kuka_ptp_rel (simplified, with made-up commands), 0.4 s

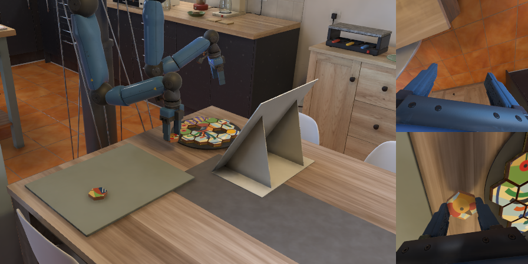R joints -17 2 111 0 -113 19, 423 -113 812, 0 -1 -100, 4 100 -1, 53. L joints 52 -9 132 0 -110 0, 276 466 864, 14 18 -97, -79 62 0, 94. Torso joints 640. Base. Camera 1376 -1329 1568, -51 75 -43, 82 57 3

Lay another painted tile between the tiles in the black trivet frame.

R: PTP_REL {A1 -11.84, A2 11.68, A3 -15.05, A4 0.01, A5 3.45, A6 -13.11}
R: GRIP(43.2)
